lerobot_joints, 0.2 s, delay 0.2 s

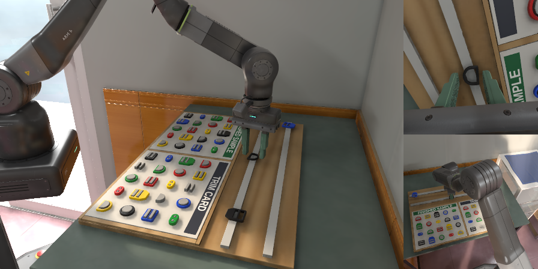R joints 8 57 63 0 60 -59, 669 -146 37, 0 0 -100, -79 62 0, 36. Torso joints 430. Camera 430 -854 439, 13 89 -43, 99 -15 -2
{"j1.pos": 7.5, "j2.pos": 57.2, "j3.pos": 62.7, "j4.pos": 0.1, "j5.pos": 60.1, "j6.pos": -59.5, "grip.pos": 33, "t1.pos": 429.6}

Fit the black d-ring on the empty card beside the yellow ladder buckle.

{"j1.pos": 7.6, "j2.pos": 57.8, "j3.pos": 62.8, "j4.pos": 0.1, "j5.pos": 59.5, "j6.pos": -59.5, "grip.pos": 15, "t1.pos": 429.6}
